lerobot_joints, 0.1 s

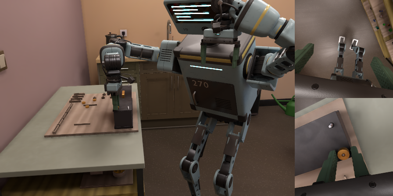R joints -42 134 73 95 103 -86 -76, 539 -264 126, 0 0 -100, 83 56 0, 27. L joints 146 35 -73 103 122 -115 78, 401 161 353, 0 0 -100, 0 -100 0, 110. Torso joints 386. Base. Camera 1254 519 546, -72 -60 -34, -63 78 -3
{"right_j1.pos": -42.4, "right_j2.pos": 134.5, "right_j3.pos": 72.8, "right_j4.pos": 95.3, "right_j5.pos": 103.1, "right_j6.pos": -85.6, "right_j7.pos": -76.5, "right_grip.pos": 25, "left_j1.pos": 145.8, "left_j2.pos": 35.5, "left_j3.pos": -72.7, "left_j4.pos": 102.7, "left_j5.pos": 121.9, "left_j6.pos": -115.0, "left_j7.pos": 77.9, "left_grip.pos": 100, "t1.pos": 386.4, "forward.pos": 0.0, "left.pos": 0.0, "turn_left.pos": 0.0}

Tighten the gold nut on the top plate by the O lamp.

{"right_j1.pos": -42.4, "right_j2.pos": 134.5, "right_j3.pos": 72.7, "right_j4.pos": 95.4, "right_j5.pos": 103.1, "right_j6.pos": -85.6, "right_j7.pos": -76.4, "right_grip.pos": 0, "left_j1.pos": 145.8, "left_j2.pos": 35.5, "left_j3.pos": -72.7, "left_j4.pos": 102.6, "left_j5.pos": 121.9, "left_j6.pos": -115.0, "left_j7.pos": 77.9, "left_grip.pos": 100, "t1.pos": 386.4, "forward.pos": -0.1, "left.pos": -0.1, "turn_left.pos": 0.0}
